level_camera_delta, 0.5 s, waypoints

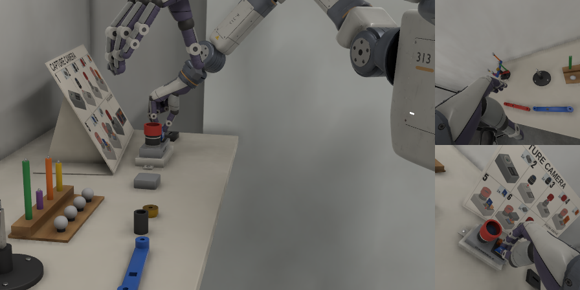R -133 366 1458, -6 100 2, -100 -6 6, 0, tips 16 39 124, 24 53 125, 8 52 125, -10 43 56, -22 42 51. L -76 100 756, 0 100 0, 90 0 44, 96, tips 15 12 123, 21 -106 124, 4 -106 125, -13 -107 122, -28 -104 102. Camera 447, 1 27 96, 100 -4 0

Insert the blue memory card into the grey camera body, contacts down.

R500510500500500499500t502525489i496487494m497486492r500499500l501499501 L499500501500500500500
